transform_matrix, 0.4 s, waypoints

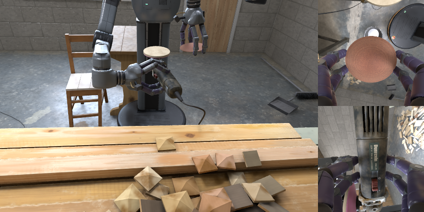R 639 3 970, -26 96 -11, 1 -11 -99, 58, tips 22 -36 175, 22 42 175, -22 42 175, -22 -36 175. L 493 154 1055, 3 11 -99, -97 -25 -5, 113, tips 22 67 176, 22 -66 176, -22 -65 176, -22 65 176. Camera 1504 -103 1420, -82 9 -57, 8 100 4
right matrix: 0.965 0.013 -0.262 0.639 0.262 -0.107 0.959 0.003 -0.015 -0.994 -0.107 0.970; gripper: 0.058; thumb: 0.022 -0.036 0.175; index: 0.022 0.042 0.175; middle: -0.022 0.042 0.175; ring: -0.022 -0.036 0.175
left matrix: 0.251 -0.968 0.026 0.493 -0.963 -0.247 0.112 0.154 -0.102 -0.053 -0.993 1.055; gripper: 0.113; thumb: 0.022 0.067 0.176; index: 0.022 -0.066 0.176; middle: -0.022 -0.065 0.176; ring: -0.022 0.065 0.176

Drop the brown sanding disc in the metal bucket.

right matrix: 0.965 0.008 -0.263 0.638 0.262 -0.103 0.959 0.003 -0.020 -0.995 -0.102 0.974; gripper: 0.043; thumb: 0.022 -0.014 0.167; index: 0.022 0.001 0.162; middle: -0.022 0.001 0.162; ring: -0.022 -0.001 0.162
left matrix: 0.048 -0.997 0.063 0.486 -0.979 -0.034 0.200 0.193 -0.197 -0.071 -0.978 0.919; gripper: 0.098; thumb: 0.022 0.066 0.177; index: 0.022 -0.062 0.177; middle: -0.022 -0.061 0.177; ring: -0.022 0.059 0.176
